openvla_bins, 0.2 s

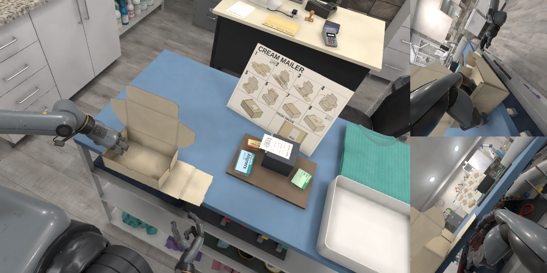R -76 288 961, -50 -73 47, 86 -33 39, 46, tips 17 16 124, 26 78 125, 6 79 125, -13 40 67. L -327 43 1030, 7 34 94, -93 -31 18, 35, tips 17 -21 124, 26 -72 124, 6 -72 125, -13 -40 66. Base. Camera 1767, 12 -62 -78

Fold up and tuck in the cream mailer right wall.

129 127 129 128 128 128 122 128 128 128 128 128 128 128 128 128 128 128 128 128 128 128 128 128 128 92 128 128 128 128 128 128 128 128 128 128 128 128 128 128 128
